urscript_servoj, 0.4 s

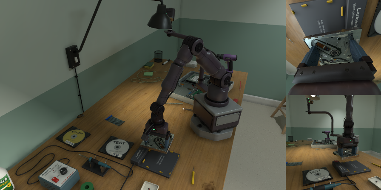R joints -15 41 0 109 0 30 -34, 379 103 844, 0 0 -100, 76 -65 0, 89. Camera 667 817 1543, -26 -82 -50, -95 31 -2
servoj([-0.2631, 0.7229, 0.0003, 1.8939, 0.0038, 0.5247, -0.5996])
rq_move(14)

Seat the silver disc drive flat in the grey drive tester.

servoj([-0.4007, 0.8435, -0.0153, 1.7634, 0.0335, 0.5308, -0.4298])
rq_move(0)
